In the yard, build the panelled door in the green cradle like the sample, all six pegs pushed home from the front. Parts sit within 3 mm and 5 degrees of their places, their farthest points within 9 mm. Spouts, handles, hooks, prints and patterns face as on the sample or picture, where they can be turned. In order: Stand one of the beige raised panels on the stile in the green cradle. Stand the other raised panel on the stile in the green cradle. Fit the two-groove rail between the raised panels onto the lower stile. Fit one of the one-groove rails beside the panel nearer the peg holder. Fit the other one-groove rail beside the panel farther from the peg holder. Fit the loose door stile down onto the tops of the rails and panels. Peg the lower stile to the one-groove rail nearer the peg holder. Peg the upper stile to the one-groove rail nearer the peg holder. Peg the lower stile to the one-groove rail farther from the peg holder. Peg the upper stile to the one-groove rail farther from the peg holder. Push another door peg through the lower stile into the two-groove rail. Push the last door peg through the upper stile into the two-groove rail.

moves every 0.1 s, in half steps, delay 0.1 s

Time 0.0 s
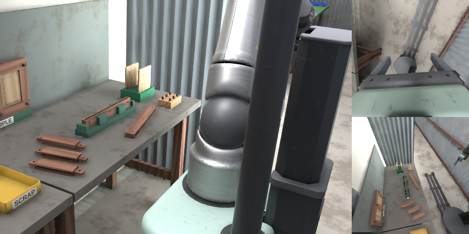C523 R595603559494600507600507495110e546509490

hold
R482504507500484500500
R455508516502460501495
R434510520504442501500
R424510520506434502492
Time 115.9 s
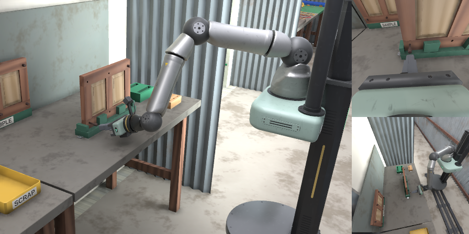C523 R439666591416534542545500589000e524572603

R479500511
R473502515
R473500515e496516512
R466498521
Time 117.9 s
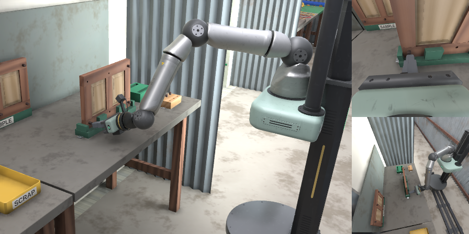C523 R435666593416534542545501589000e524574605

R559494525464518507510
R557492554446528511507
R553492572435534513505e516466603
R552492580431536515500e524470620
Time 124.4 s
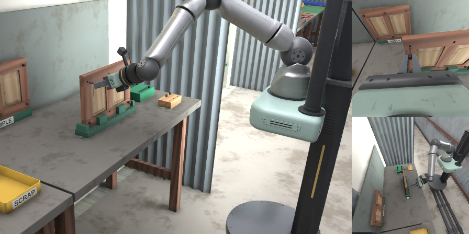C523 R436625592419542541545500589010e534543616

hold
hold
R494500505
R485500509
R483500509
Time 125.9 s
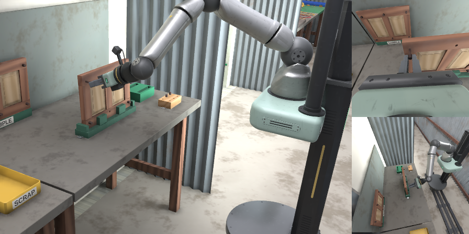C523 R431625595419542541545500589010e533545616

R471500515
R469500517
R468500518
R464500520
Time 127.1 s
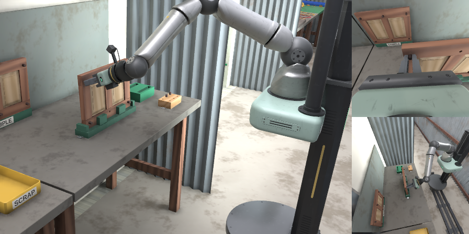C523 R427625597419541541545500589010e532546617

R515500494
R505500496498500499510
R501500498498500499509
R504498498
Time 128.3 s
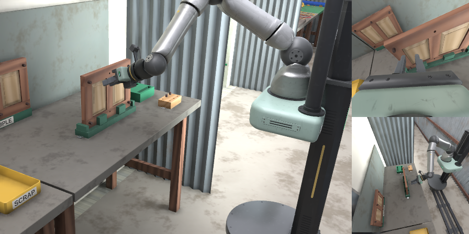C523 R447627605424551541562536570025e540538633

R557530587432544516500e540502599
R557532587433546514500e544506600
R558532588436548514500e550512599
R558530588437550512500e556516594
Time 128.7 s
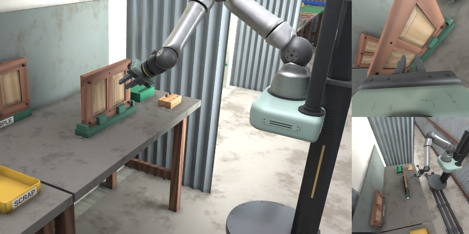C523 R462635627432563536571570510025e550539655

R558532588439554511500e562522593
R558530588441556510500e567528590
R557530587443558512500e572530586
R558530588444558510500e577532580
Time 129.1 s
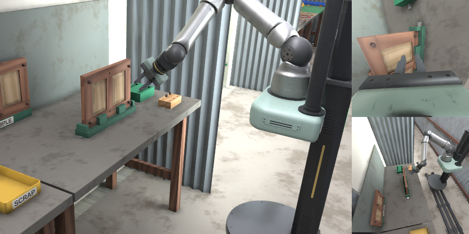C523 R473641645439573533559568457025e565545675

R558530588447560507500e581534572
R560530586449564506500
R560530586452566506500
R560530586455566506500
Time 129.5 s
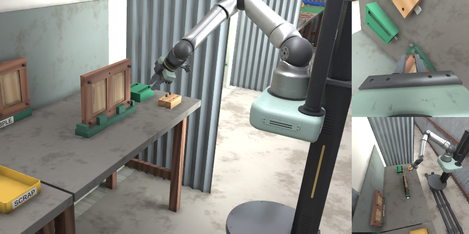C523 R486648664449581528522544413025e583552690

R558530588456566504500e580538544
R557530587456566504500e579542538
R547534577462560503500e564540529
R534540564469550501500e544542521
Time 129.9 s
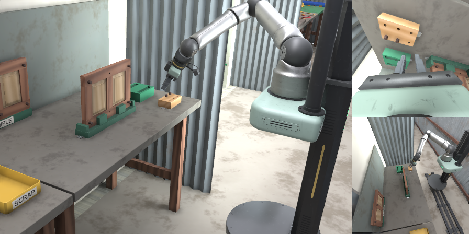C523 R500655685460589522467508406025e600561698

R510548543482528501500
R490550523494510501500
R484540508
R489528504
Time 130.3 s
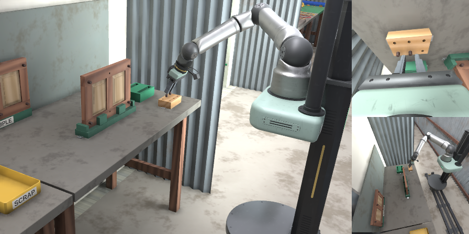C523 R500665691463591519455500411025e599570700

R495514504
hold
hold
hold
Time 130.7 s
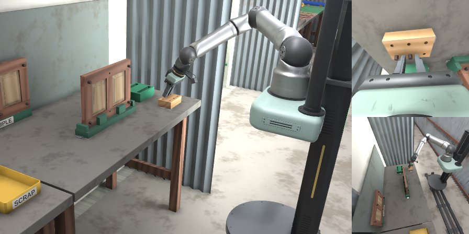C523 R499667692462591519455500411025e599571700

hold
R500500500500500500475
hold
hold
hold
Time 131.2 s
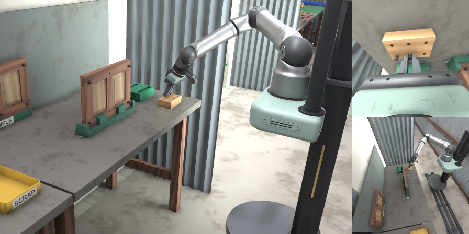C523 R499667692462591519455500411010e599571700

R500490500
R500474500
R500456497500498500500e508474496
R496444495503494500500e509466495
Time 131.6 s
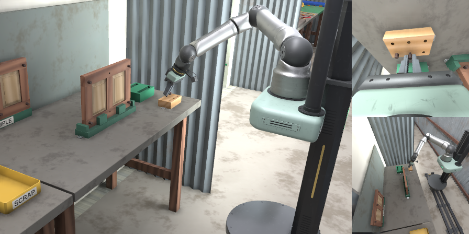C523 R499663692462591519455500411010e600567699

R486454479513476500500e495466491
R471484452528450499500e470474487
R462500438540434498500e446484481
R460498434545432497500e442480478
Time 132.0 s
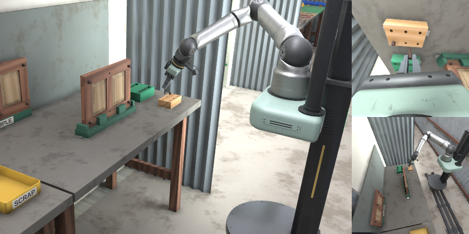C523 R495656685457588522481515403010e594561696

R461492432548432497500e438476472
R460490431549434495500e434474467
R459488433551436494500e432472460
R460488431552436492500e431472455
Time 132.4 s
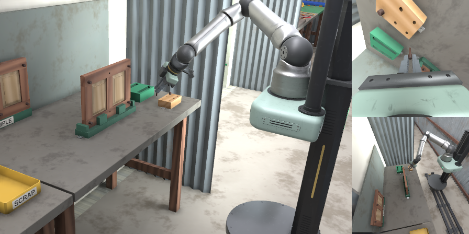C523 R486655670447580529530549418010e579555689

R461488432553438490500e429472448
R460490434556442490500e426474442
R461496432559444490500e423480436
R463502433560446488500e422486427
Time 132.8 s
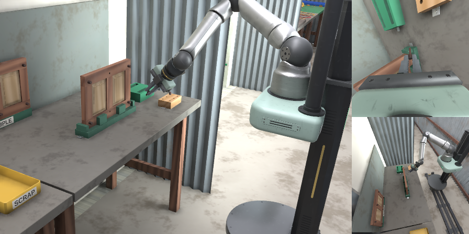C523 R476652653437569534565572476010e563550676

R463512436562448485500e422496422
R464520439565452485500e419506415
R465526440565454485500e422516412
R465530440566456483500e427522408
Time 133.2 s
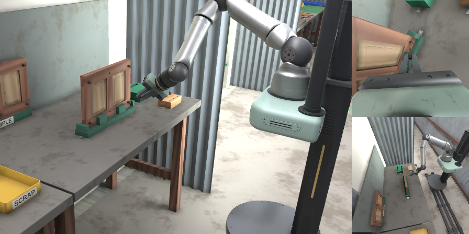C523 R469656640431560540572563530010e545551658

R467530439566456483500e433528403
R465532437568456484500e441532404
R463528443565458485500e451532409
R460528451557462486500e463530421
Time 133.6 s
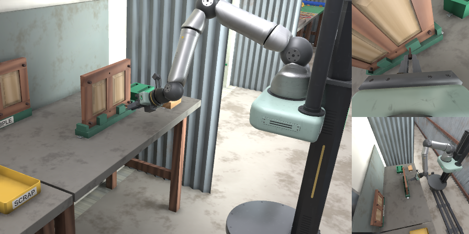C523 R461663627423548543559525577010e532558637

R460520469541472489500e477522444
R465510493522486494500e490514474
R475502506e496508495
Re500502503
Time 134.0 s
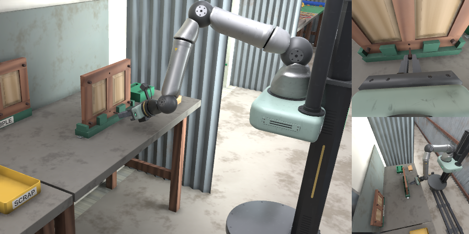C523 R452666622419542541545499589010e529561629

hold
hold
hold
hold
R493500502
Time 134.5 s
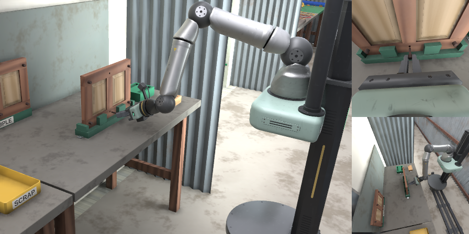C523 R452666622419542541545500589010e529561629

R487500507
R487502507
R488500506
R488500506
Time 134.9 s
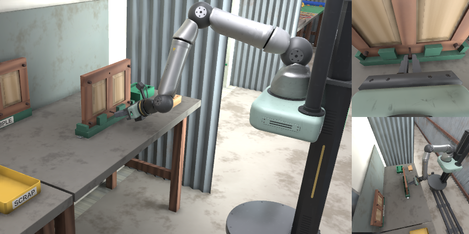C523 R450666623419542541545500589010e529562629

R481500508
hold
hold
R479498511
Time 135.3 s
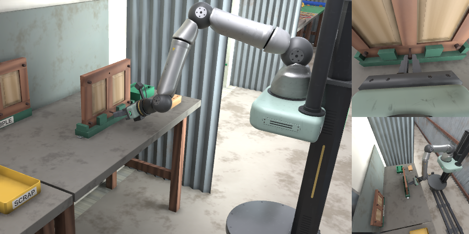C523 R449666623419543541545500589010e529562629

R471498515
R461498521
R454498523
R454496523
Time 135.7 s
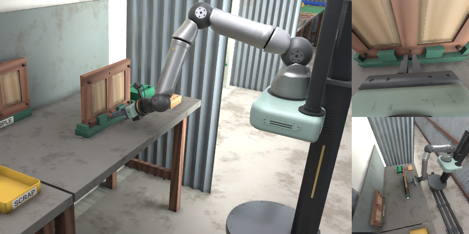C523 R447667625420544541545500589010e528563629

R458494521
hold
hold
R468494516
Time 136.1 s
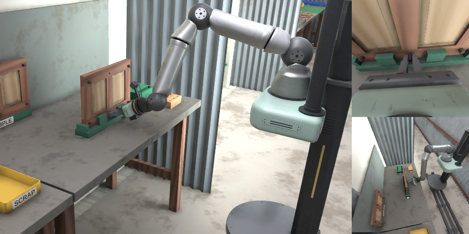C523 R445667626420544541545499589010e528563629

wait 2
R476496512
R484496508
R492498504
R497498500e499506507
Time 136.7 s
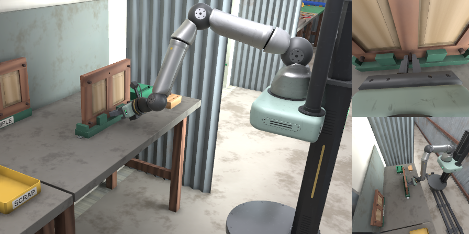C523 R445667626420543541545500589010e528563629

R500498500
R500498500500500503510
R500498500502500501509
hold
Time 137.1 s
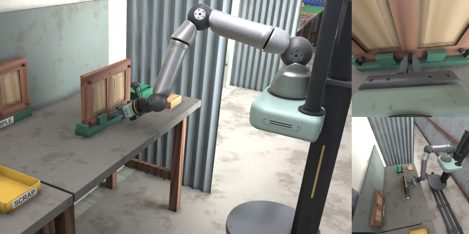C523 R444666626419542541546500589020e528564630

R500500500
hold
R508500496
R517500491
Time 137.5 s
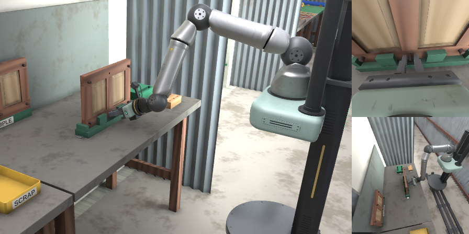C523 R445666625419542541545499589019e528564630

R527500485500500503500
R529500485
R519500492504500508500
R507500498507500513500
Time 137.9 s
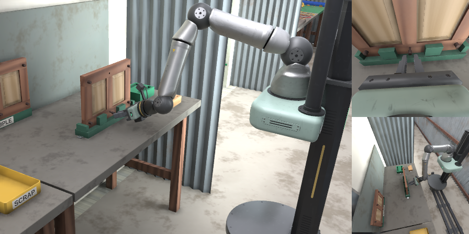C523 R450666623418539542545500589019e528563628

R501502498504500511500
hold
R499500502500500500500
R500500500501500498481
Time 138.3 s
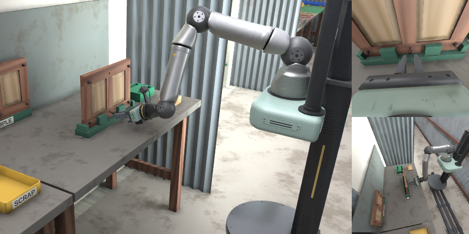C523 R451667623416534542545500589019e527566627

hold
R500500500
hold
R499500502
R489500507
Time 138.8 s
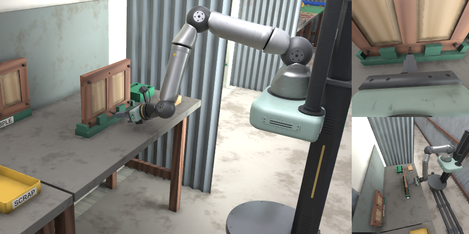C523 R451666623416534543545500589000e527565627

R477500513
R475500513
R473498515
R473494519
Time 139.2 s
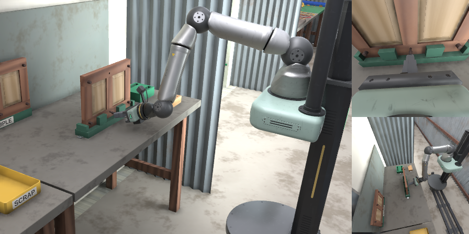C523 R448668623416536542545500589000e527566627

hold
hold
R466490524e502508514
R460488529e502508514
R457488535
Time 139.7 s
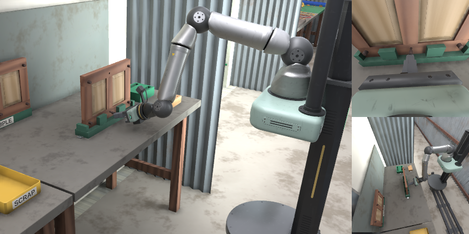C523 R447667623417536542544500590000e527566628

R461490533
R468492528
hold
hold
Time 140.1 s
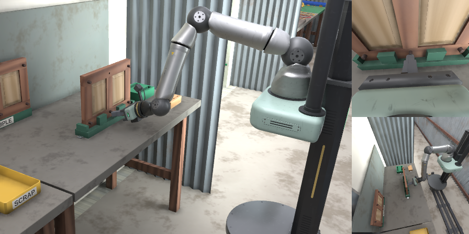C523 R446666625416536541544500590000e527566629

R481496518
R494496508
R515498494
R536500483496502502500
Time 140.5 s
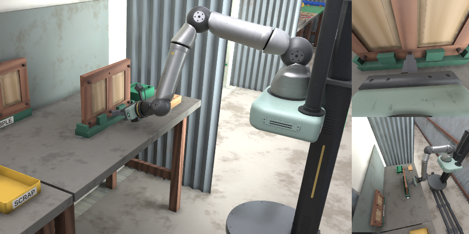C523 R448666624416534543545500589000e527565628

R553498493482508504500
R555494517465518509510e518480552
R553492543447528512507e529482583
R549494561435532513500e543480601
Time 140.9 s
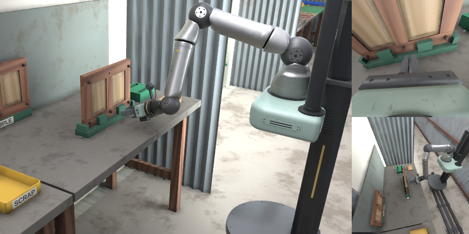C523 R459665628420541544556525579004e531562638

R546494568431534515504e554482607
R546494568429536516500e564486610
R546492568431540515500e572490606
R546492568432542513503
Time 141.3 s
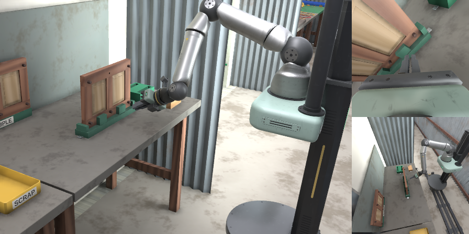C523 R469663643426554540567565536006e545558662

R544492567435544513500
R546492568437546512504
R547494567437550512500
R546494568439552511507e595508573
